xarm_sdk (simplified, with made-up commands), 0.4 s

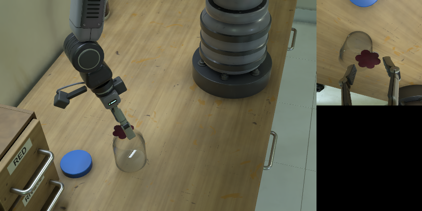R 349 122 90, -24 7 -97, 0 -100 -8, 52. Camera 529 719 713, -29 -67 -68, -90 44 -5
arm.set_servo_cartesian([349.2, 122.4, 89.6, -175.4, 14.1, 1.2])
arm.set_gripper_position(476)

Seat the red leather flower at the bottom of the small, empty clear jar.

arm.set_servo_cartesian([349.9, 114.7, 93.0, -157.7, 10.1, 2.5])
